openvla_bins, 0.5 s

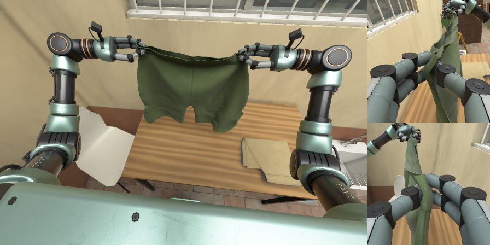R 198 -224 445, -95 -19 23, 27 -88 39, 0, tips 0 -8 146, 12 3 147, -12 5 147. L -147 -256 467, 98 -8 16, 12 94 -33, 0, tips 0 7 146, 12 -4 147, -12 -3 147. Base. Camera 831, 0 -56 -83

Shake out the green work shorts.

133 44 82 128 128 128 0 128 128 128 128 128 128 128 128 128 133 43 82 128 128 128 0 128 128 128 128 128 128 128 128 128 128 128 128
